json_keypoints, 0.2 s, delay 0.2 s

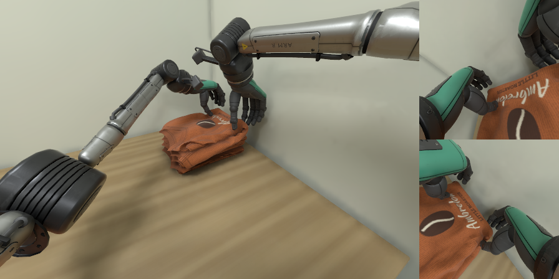R 702 -30 108, -6 6 -100, 82 -57 -9, 44, tips 15 18 124, 21 76 125, 4 77 125, -13 77 122, -28 79 110. L 826 49 109, 29 -26 -92, -69 61 -39, 43, tips 15 -18 124, 21 -76 125, 4 -76 125, -12 -77 122, -27 -79 110. Base. Head 6 8. Camera 270 9 306, 85 10 -51, 10 -99 -4
{"right": {"points": [709.9, -38.0, 227.9, 676.1, -12.4, 111.2, 728.4, -48.5, 105.6], "thumb": [14.8, 17.5, 124.2], "index": [21.0, 76.1, 125.4], "middle": [3.8, 76.5, 125.4], "ring": [-12.6, 76.7, 121.9], "little": [-27.8, 78.7, 109.6]}, "left": {"points": [790.8, 80.9, 219.8, 804.1, 68.8, 96.9, 847.7, 30.0, 121.9], "thumb": [14.7, -17.7, 124.3], "index": [20.9, -76.1, 125.3], "middle": [4.1, -76.3, 125.4], "ring": [-12.5, -76.8, 122.0], "little": [-27.5, -78.9, 109.5]}, "base": [0.0, 0.0, 0.000], "head": [0.106, 0.141]}

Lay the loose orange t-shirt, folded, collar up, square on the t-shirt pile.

{"right": {"points": [711.3, -37.9, 230.7, 677.5, -12.1, 114.1, 729.7, -48.7, 108.4], "thumb": [14.9, 17.3, 124.3], "middle": [3.8, 76.6, 125.3], "ring": [-12.6, 76.8, 121.9], "little": [-27.7, 78.9, 109.5]}, "left": {"points": [791.3, 81.0, 222.0, 804.4, 69.0, 99.1, 848.2, 30.0, 124.1], "thumb": [14.8, -17.5, 124.3], "index": [20.9, -76.2, 125.3], "ring": [-12.4, -76.9, 122.0], "little": [-27.4, -79.1, 109.5]}, "base": [-0.1, 0.1, 0.000]}
